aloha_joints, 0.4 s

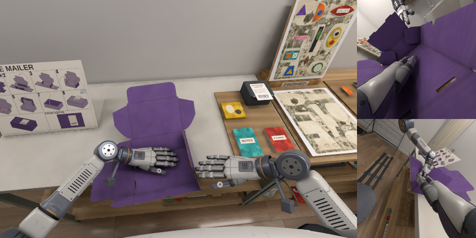R joints -25 37 3 132 72 -71 -54, 294 -186 912, 5 17 -99, 28 95 17, 29, tips 55 104 74, 26 142 98, 3 153 102, -18 145 98, -40 123 85. L joints 12 29 -36 93 82 -62 -74, 406 63 810, 1 -29 -96, 2 96 -29, 30, tips 56 -104 74, 26 -143 97, 5 -153 102, -18 -145 97, -40 -123 85. Torso joints 796. Base. Head -6 52. Camera 122 -7 1501, 62 -6 -79, -10 -100 0
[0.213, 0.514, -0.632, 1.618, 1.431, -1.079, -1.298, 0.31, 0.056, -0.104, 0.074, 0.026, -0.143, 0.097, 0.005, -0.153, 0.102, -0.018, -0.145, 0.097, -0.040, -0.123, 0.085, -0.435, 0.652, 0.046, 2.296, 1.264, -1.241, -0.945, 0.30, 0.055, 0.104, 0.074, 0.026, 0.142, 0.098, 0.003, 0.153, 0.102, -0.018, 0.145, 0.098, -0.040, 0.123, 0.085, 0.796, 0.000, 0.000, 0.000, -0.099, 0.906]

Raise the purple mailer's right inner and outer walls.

[0.235, 0.506, -0.667, 1.606, 1.347, -1.079, -1.218, 0.15, 0.056, -0.104, 0.074, 0.028, -0.143, 0.098, -0.006, -0.130, 0.120, -0.018, -0.145, 0.098, -0.040, -0.123, 0.085, -0.354, 0.566, -0.122, 2.294, 1.110, -1.250, -0.883, 0.32, 0.056, 0.104, 0.074, 0.026, 0.143, 0.097, 0.005, 0.155, 0.100, -0.018, 0.145, 0.097, -0.040, 0.123, 0.084, 0.796, 0.000, 0.000, 0.000, -0.098, 0.906]
